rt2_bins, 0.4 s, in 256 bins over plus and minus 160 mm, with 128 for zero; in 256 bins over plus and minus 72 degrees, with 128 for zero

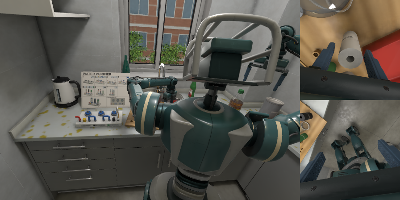R 281 -249 459, 0 0 -100, -48 -88 0, 110. L 534 160 101, 0 0 -100, 83 -55 0, 60. Base. Camera -428 116 686, 85 17 -50, 24 -97 7

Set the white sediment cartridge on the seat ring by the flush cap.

0 128 128 128 128 128 128 0 128 128 128 128 128 128 184 128 128 128
